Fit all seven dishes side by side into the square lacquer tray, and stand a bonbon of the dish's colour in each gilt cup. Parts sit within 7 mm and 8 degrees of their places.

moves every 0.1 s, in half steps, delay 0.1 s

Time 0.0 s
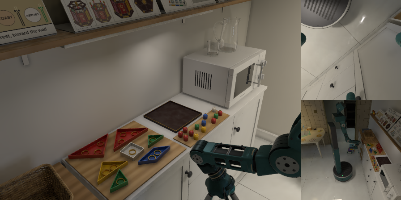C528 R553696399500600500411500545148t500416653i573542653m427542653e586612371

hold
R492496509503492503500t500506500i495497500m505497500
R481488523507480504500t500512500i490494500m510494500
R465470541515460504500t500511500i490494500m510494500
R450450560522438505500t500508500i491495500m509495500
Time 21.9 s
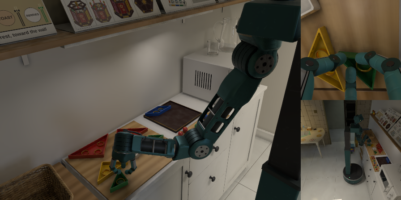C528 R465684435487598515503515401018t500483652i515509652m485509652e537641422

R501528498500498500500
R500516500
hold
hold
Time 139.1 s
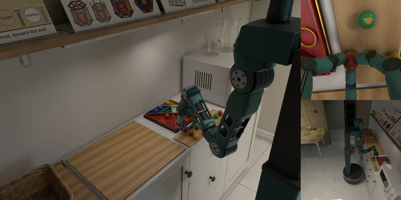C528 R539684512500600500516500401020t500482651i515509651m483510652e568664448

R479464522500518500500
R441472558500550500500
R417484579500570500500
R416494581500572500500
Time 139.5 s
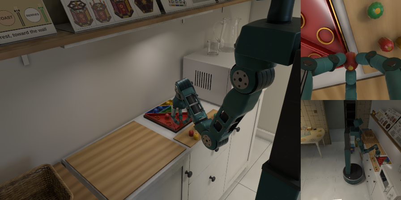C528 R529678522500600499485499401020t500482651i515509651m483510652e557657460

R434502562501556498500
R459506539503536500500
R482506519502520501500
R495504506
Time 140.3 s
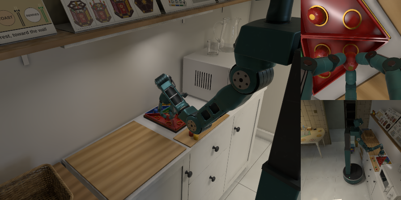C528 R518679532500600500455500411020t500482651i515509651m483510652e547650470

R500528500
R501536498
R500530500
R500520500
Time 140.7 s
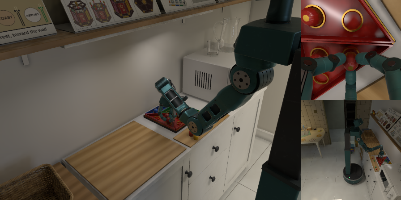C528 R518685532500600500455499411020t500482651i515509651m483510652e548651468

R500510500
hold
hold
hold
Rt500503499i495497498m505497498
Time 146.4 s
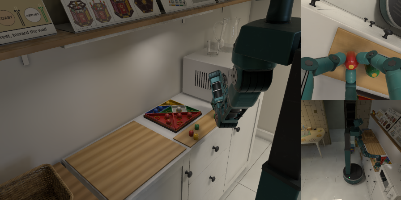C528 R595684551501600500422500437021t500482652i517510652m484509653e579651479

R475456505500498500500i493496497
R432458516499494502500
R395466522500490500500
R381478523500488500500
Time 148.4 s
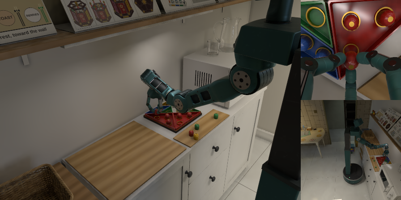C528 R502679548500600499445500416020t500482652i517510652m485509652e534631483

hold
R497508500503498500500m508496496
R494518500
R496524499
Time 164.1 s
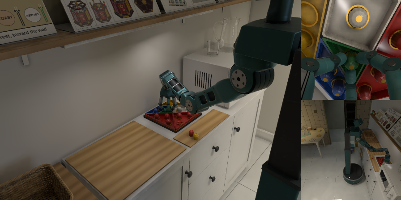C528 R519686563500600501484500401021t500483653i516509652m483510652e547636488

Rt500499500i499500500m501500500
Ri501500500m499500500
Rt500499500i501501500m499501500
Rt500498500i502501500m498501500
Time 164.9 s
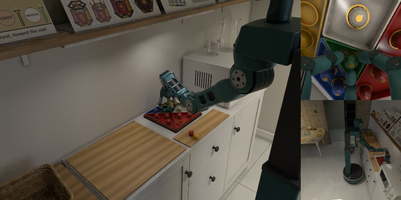C528 R519686563500600500484500401032t500477653i521512651m479512653e547636488

Rt500497500i506503501
R500496500
R500490500t500497500i505503502
R499480502t500499500i502501501
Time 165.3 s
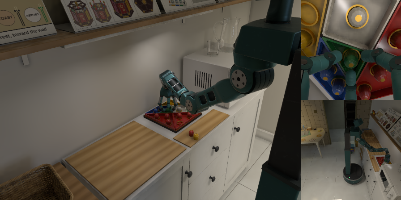C528 R520685563500600500484500401037t500474652i526515652m479512653e547636488

R499470502i497498500
R509470484t500501500
R520480454501504498500i497498500
R532490428504506498500
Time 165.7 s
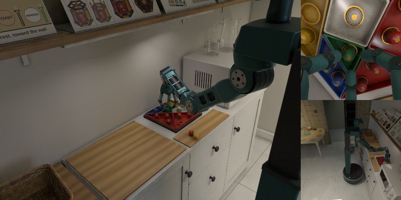C528 R521679559500600501483501401035t500474652i523513652m479512653e548639485

R540492416504506498500
R545492407504508498500
R547492401504510498500
R549496395504510498500
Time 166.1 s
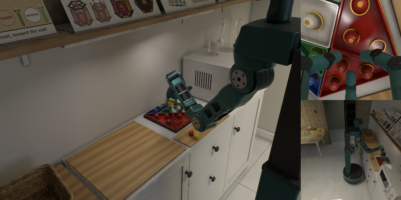C528 R531677540501600506478506403034t500475652i522513653m479512653e555653469

R550498391504510498500
R550502391504510495500
R550506391504510495500
R551508394503510497500
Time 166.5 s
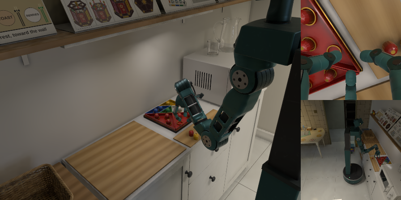C528 R541677516503599511471511405034t500475652i522513653m479512653e564662450

R548510397503510497500
R540508416503508497500
R528506442503506497500
R514506468
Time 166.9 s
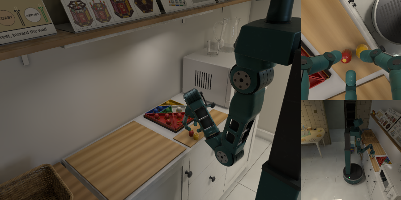C528 R550678498505599514465515407034t500475652i522513653m479512653e573666435

R506504487
hold
hold
hold
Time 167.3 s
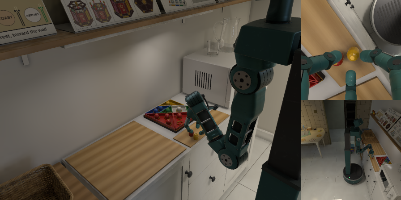C528 R550679497505599513465514407034t500475652i522513653m479512653e574666433

R498520499
R498540499499500502500
R500540500
R500528500
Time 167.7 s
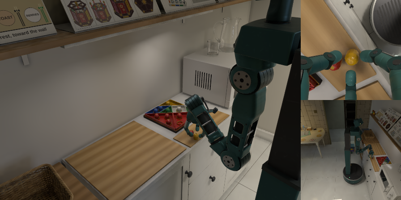C528 R550685496505599513465513407034t500475652i522513653m479512653e577666430

R500516500
hold
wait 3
Rt500502500i497498500m503498500
Rt500505500i495497500m505497500
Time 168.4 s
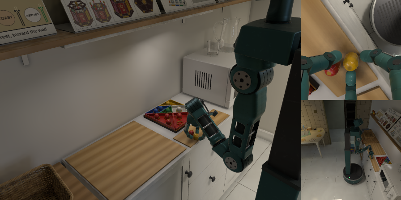C528 R550687496505599513465514407034t500475652i522513653m479512653e578666429

Rm505497500
Rt500505500i495497499m505497499
Rt500505500i495497500m505497499
Rt500501500i499499500m502499499
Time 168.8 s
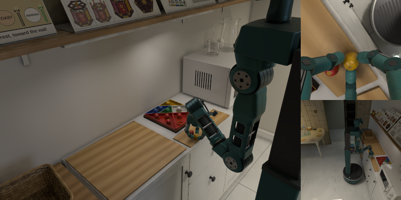C528 R550687496505599513465514407023t500480653i517510653m483510653e578666429

Rt500503498i495497497m506497497
Rt500507497i491495495m510494495
R500498500t500509496i489493494m512493494
R500486500
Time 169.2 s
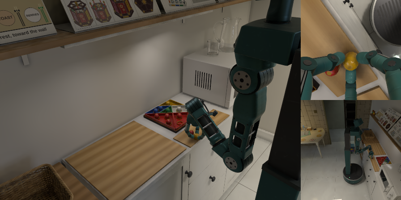C528 R550687496505599513465514407021t500480652i516509652m484509653e578666429

R500472500
R500460500
R499448507
R488438545500492500500
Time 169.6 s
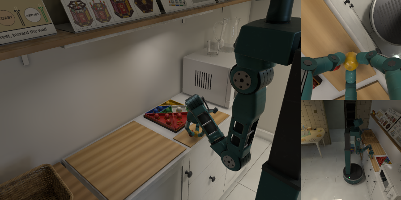C528 R550680497505599513465514407021t500481652i516509652m485509652e574666434

R479438587500486500500
R476454616498482499500
R474472627500478500500
R471482630503476500500
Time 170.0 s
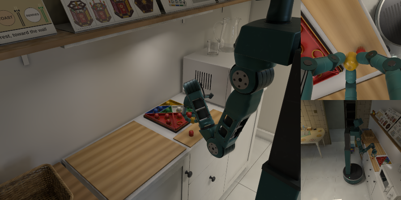C528 R546669516503599512475513404021t500481652i516509652m485509652e563661455

R471490630503478500500
R470498632502478501500
R470504632502478501500
R468512630502478501500
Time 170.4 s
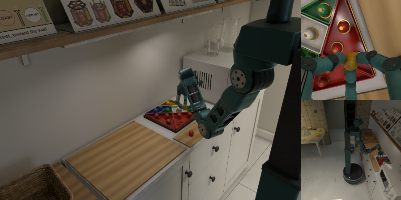C528 R541667541502599513490513401021t500481652i516509652m485509652e559654470

R470518626503478503500
R473522616504480501500
R476526606504482501500
R478532588503484503500
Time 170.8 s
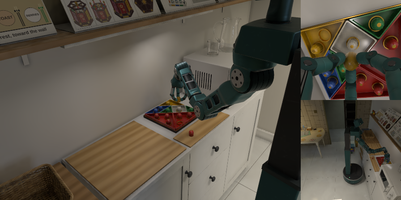C528 R534671571500599513507513401021t500481652i516509652m485509652e556637490

R482536571503488503500
R488536545503492503500
R492530522
R495520506503498500500
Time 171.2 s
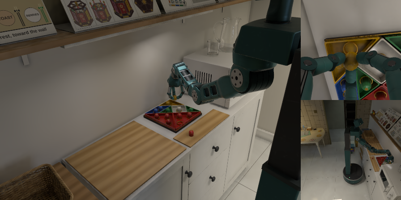C528 R531678584498599513515513402021t500481652i516509652m485509652e556628497

hold
hold
hold
R498510496
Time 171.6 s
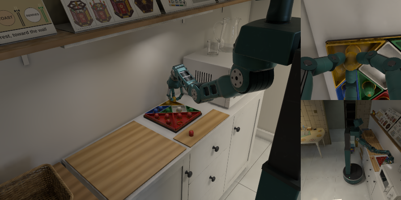C528 R531679585498599514516514402021t500481652i516509652m485509652e555628497

R497518495
R495524496
R497524497502500501500
R498524499
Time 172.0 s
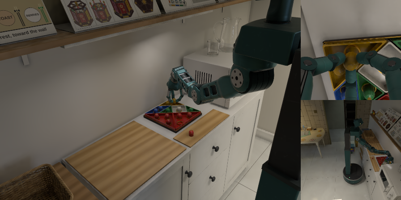C528 R530683584498599514516514402021t500481652i516509652m485509652e555630496

R500520500
hold
R500504500
hold
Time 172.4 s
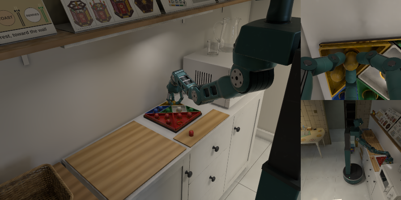C528 R530686584498599514516515402021t500481652i516509652m485509652e555630496

hold
hold
Rt500506497i492495496m508496496
Rt500502499i497498499m503498499
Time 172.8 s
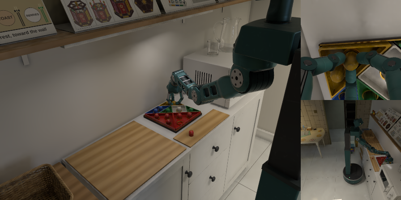C528 R530687584498599514516515402021t500481652i516509652m485509652e555630496

Rt500499500i501500500m499500500
Rt500499500i501501500
Rt500498500i502501500m499501500
Rt500498500i502501500m498501500
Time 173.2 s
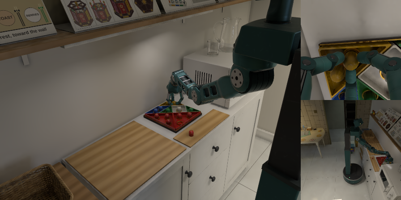C528 R530687584498599514516515402025t500479652i518510653m483510653e555630496

Rt500496500i503502500m494503500
Ri503502500
Rm494503500
Rm495503500
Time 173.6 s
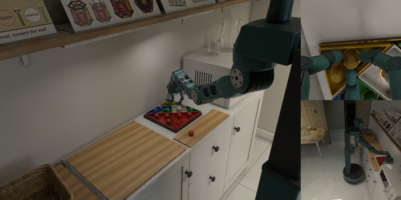C528 R530686584498599514516515402032t500475652i521512653m480512652e555630496

hold
R500492497m495503501
R500480497
R500468500
R501462496m501500500
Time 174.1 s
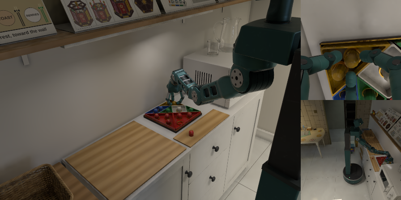C528 R530684584498599514516514402036t500475652i522513653m475514652e555630496

R507470467497504500500m503499500
R513484432496508499500
R518490408494510500500
R521490395493512499500
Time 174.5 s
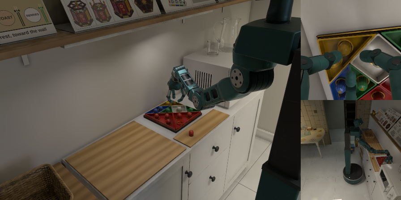C528 R532678574498599513512513402035t500475652i522513653m477513652e557641487

R524490384491514498500
R524492376491514498500
R525496372491514498500
R527500371491514498500
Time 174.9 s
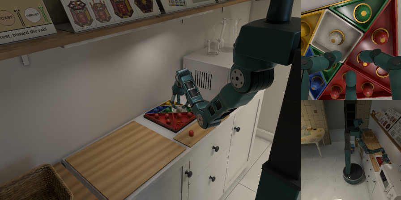C528 R537676549499600509502509400034t500475652i522513653m478513652e560654471

R526502373490516499500
R526506373490516499500
R525508377492514501500
R521508385492512501500
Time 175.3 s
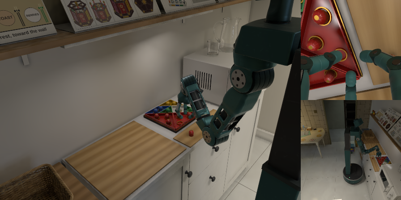C528 R542677521500600504491504400034t500475652i522513653m478513652e565662453

R517506412493510499500
R511506447494508498500
R505504475496504499500
hold
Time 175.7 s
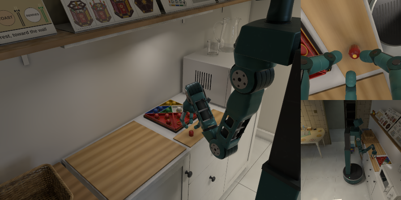C528 R546678505500600501485501401034t500475652i522513653m478513652e569664445

hold
hold
R500520500
R500540500
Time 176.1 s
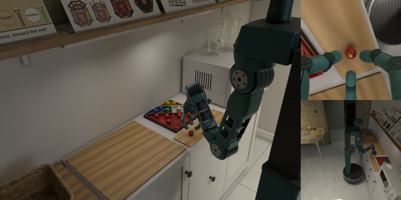C528 R546678504500600500485500401034t500475652i522513653m478513652e569664444

R501540498
R500528500
R500516500
hold
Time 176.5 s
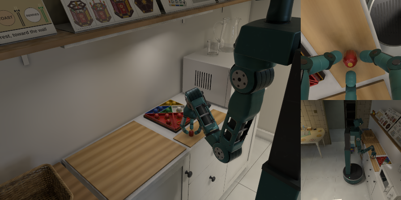C528 R546685504500600500485500401034t500475652i522513653m478513652e571665441

hold
hold
Rt500505500i495497500m504498500
hold
Rt500505500i495497500m504498500
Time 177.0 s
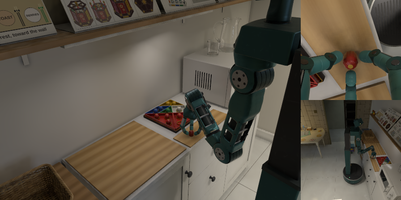C528 R546686504500600500485500401030t500478652i520511653m479512652e571665440

Rt500505500i495497500m504498500
Rt500505500i495497500m504498500
Rt500501500i498499499m501500500
Rt500503498i494497497m505497498
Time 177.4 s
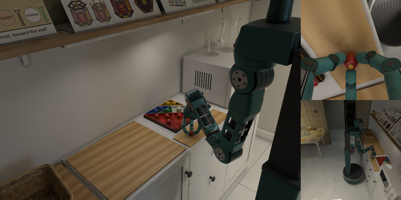C528 R546686504500600500485500401022t500481653i516509654m482510653e571665440

Rt500507496i490494494m509495495
Rt500509496i488493494m512493494
Rm511494494
R500496500
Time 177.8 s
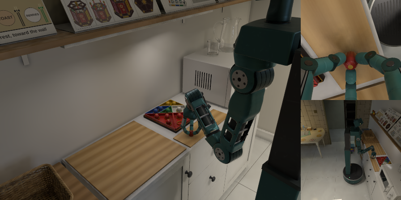C528 R546686504500600500485500401020t500482652i515509653m483510652e571665440

R500488500m510494495
R489478525500506500500
R470466569500514500500
R459466601500520500500
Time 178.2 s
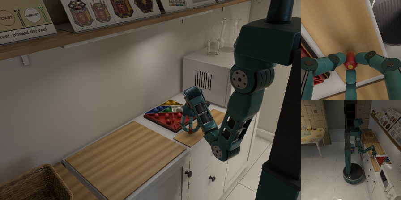C528 R543682511500600500480500402020t500482652i515509653m483510652e566663448

R456476612500524500500
R463486594500520500500
R474492565501514498500
R484498534503508500500
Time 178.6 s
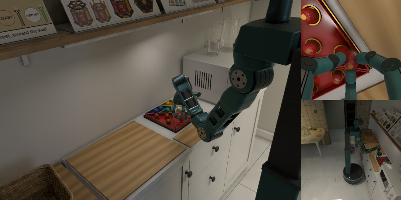C528 R535678531500600499466499406020t500482652i515509653m483510652e557655466

R493500512
hold
hold
hold
R501518498
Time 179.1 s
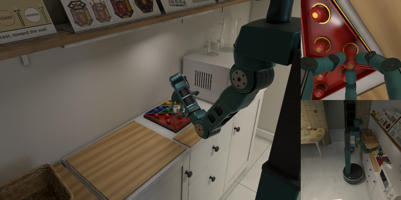C528 R534678532500600500465500406020t500482652i515509653m483510652e556654467

R503536500
R503538500
R500528500
R500514500
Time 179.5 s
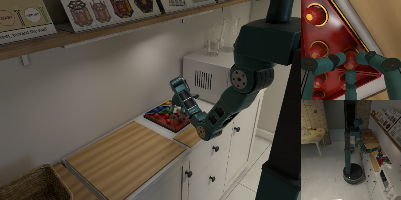C528 R534684532500600500465500406020t500482652i515509653m483510652e558656464

hold
hold
Rt500506497i492495496m507495497
Rt500502499i497498499m502498499
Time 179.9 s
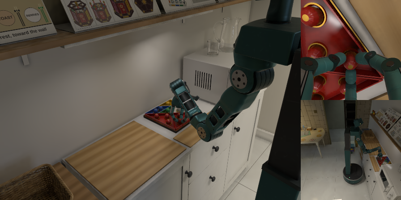C528 R534686532500600500465500406020t500482652i515509653m483510652e558656464

Rt500499500i501500500m499500500
Rt500499500i501501500
Rt500498500i502501500m499501500
Rt500498500m498501500
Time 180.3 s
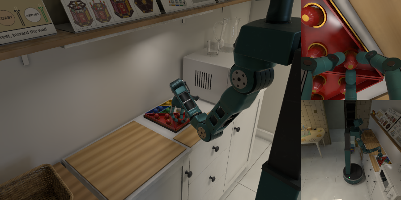C528 R534686532500600500465500406024t500480652i517510653m482511653e558656464

Rt500495500i505503500m496502500
Rm497502500
hold
Ri503502500
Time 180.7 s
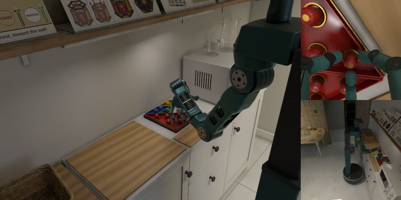C528 R534685532500600500465500406033t500475652i520512652m478512653e558656464

R500498500i503502500
R500488500
R500476500
R500470500
R500472500i499500500
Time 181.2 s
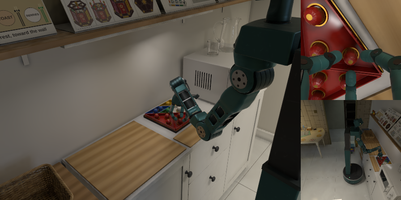C528 R534681532500600500465500406035t500475652i523513652m478513653e557655466

R500482500
hold
hold
hold
R496490499503500497500t500494500i505503500m495503500
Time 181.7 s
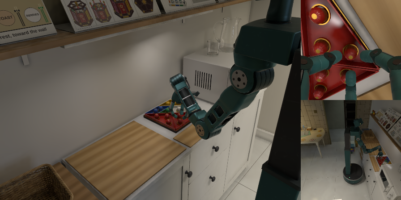C528 R534679532500600500465500406034t500475652i522513652m478513653e557655466

R492478501504498493500t500489500i509505500m490506500
R485460503509496486500t500485500i513508500m486508500
R479448506513494482500t500483500i515509500m485509500
R476442503515492479500t500483500i516509500m484509500
